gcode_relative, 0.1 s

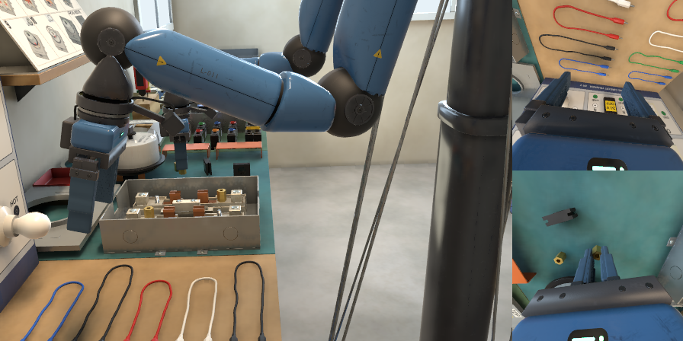R 497 -300 50, 0 0 -100, -17 99 0, 16. L 526 305 202, 24 5 -97, -1 100 5, 94. Base. Camera 303 926 475, 0 -94 -35, -100 1 -3

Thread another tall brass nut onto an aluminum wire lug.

T1 G91 G1 X-4.3 Y11.3 Z13.0 A0.0 B-0.1 C5.9 S0.2
